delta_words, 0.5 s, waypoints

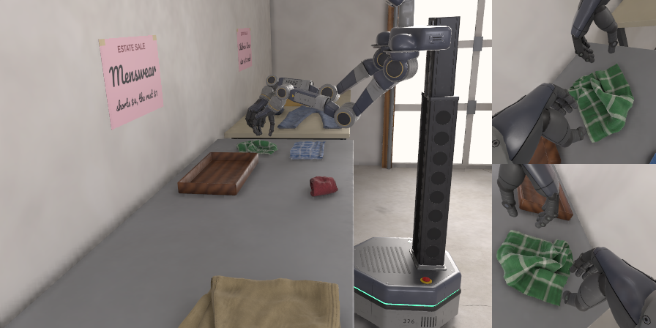R 37 493 2233, -3 100 -2, -82 -4 -57, 37, tips 15 21 124, 21 73 125, 4 73 125, -13 73 122, -27 76 109. L 66 493 2065, -3 100 2, 85 3 -53, 37, tips 15 -21 124, 21 -73 125, 4 -73 125, -13 -74 122, -28 -76 109. Base. Camera 1357, -2 30 95, 100 5 0

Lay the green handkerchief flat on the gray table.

R left 3 down 51 ccw 4 open 1t500500500i500500500m500500500r500499500l500500500 L left 1 down 52 away 2 tipaway 0 open 1t500500500i500500500m500500500r500500500l500500500 B500500500
